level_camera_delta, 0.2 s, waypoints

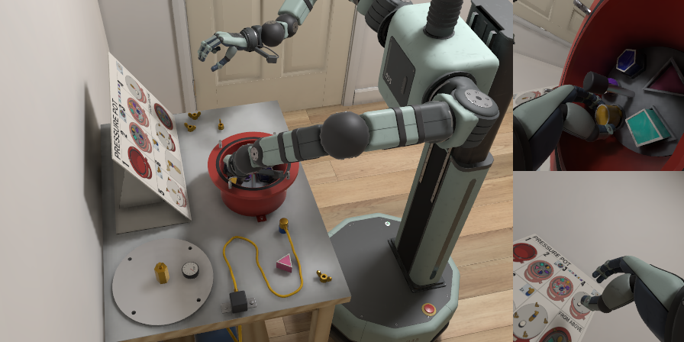R -129 844 1203, -69 57 -44, -57 -81 -16, 35, tips 13 15 105, 20 63 105, 5 63 106, -8 34 55. L -61 1055 959, -20 98 -6, 21 -1 -98, 32, tips 12 -16 104, 20 -61 105, 5 -61 105, -8 -36 47. Base. Camera 1101, 0 73 69, 100 0 0

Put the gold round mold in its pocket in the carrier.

R500500500500500500501t500499500i500500500r500500500 L500510502500500500486t501488498i500505499m500507498r500501501 B500500500
